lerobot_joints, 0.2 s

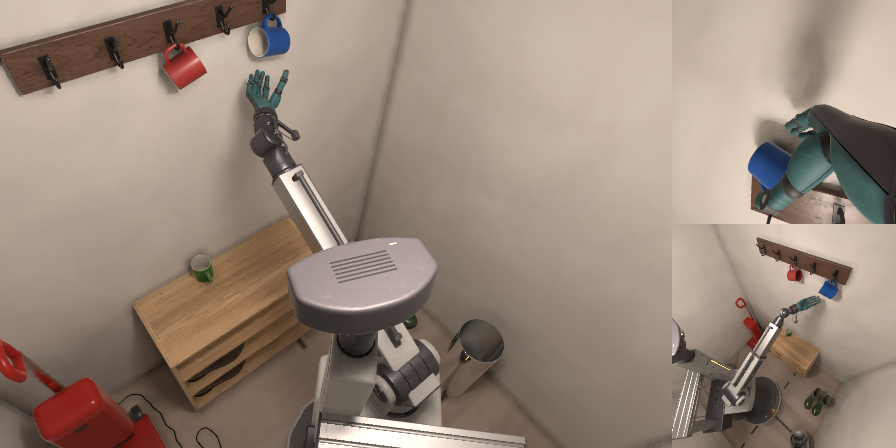R joints -44 116 218 -64 -35 -89, 726 456 1489, 79 -20 58, 56 61 -56, 93, tips 15 -10 122, 21 104 119, 4 105 123, -13 106 120, -28 101 99. Torso joints 641. Camera -368 244 2267, 61 -1 -79, 10 -99 9
{"j1.pos": -43.9, "j2.pos": 115.8, "j3.pos": 218.0, "j4.pos": -63.7, "j5.pos": -35.3, "j6.pos": -88.5, "grip.pos": 100, "thumb_x.pos": 15.2, "thumb_y.pos": -9.7, "thumb_z.pos": 121.9, "index_x.pos": 21.3, "index_y.pos": 103.8, "index_z.pos": 118.9, "middle_x.pos": 3.8, "middle_y.pos": 105.0, "middle_z.pos": 123.0, "ring_x.pos": -12.7, "ring_y.pos": 105.7, "ring_z.pos": 119.6, "little_x.pos": -28.2, "little_y.pos": 101.2, "little_z.pos": 98.6, "t1.pos": 641.3}

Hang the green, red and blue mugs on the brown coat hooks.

{"j1.pos": -44.1, "j2.pos": 115.7, "j3.pos": 209.0, "j4.pos": -64.1, "j5.pos": -35.7, "j6.pos": -88.1, "grip.pos": 100, "thumb_x.pos": 15.4, "thumb_y.pos": -10.2, "thumb_z.pos": 121.9, "index_x.pos": 21.4, "index_y.pos": 104.3, "index_z.pos": 119.0, "middle_x.pos": 3.9, "middle_y.pos": 104.9, "middle_z.pos": 123.0, "ring_x.pos": -12.6, "ring_y.pos": 105.7, "ring_z.pos": 119.7, "little_x.pos": -28.2, "little_y.pos": 101.3, "little_z.pos": 98.3, "t1.pos": 641.3}
